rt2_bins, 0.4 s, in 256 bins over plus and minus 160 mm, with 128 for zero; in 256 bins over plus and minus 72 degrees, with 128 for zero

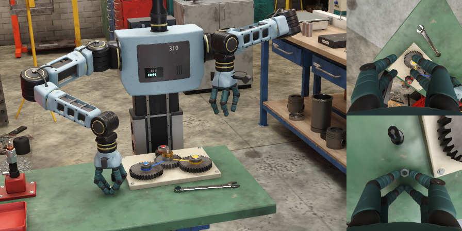R 440 -260 15, 0 0 -100, 36 93 0, 16, tips 18 -15 131, 19 17 131, -19 7 131, -19 -7 131. L 405 138 226, 0 0 -100, 68 -73 0, 29, tips 18 23 131, 19 -23 131, -19 -23 131, -19 23 131. Base. Camera 1954 -373 796, -92 20 -34, 23 97 -4

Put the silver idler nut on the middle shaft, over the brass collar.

0 128 128 128 128 128 128 255 128 147 119 128 100 112 128 104 111 128 151 111 128 128 128 128 128 128 189 128 128 128 128 128 128 128 128 128 128 128 128 128 128 128
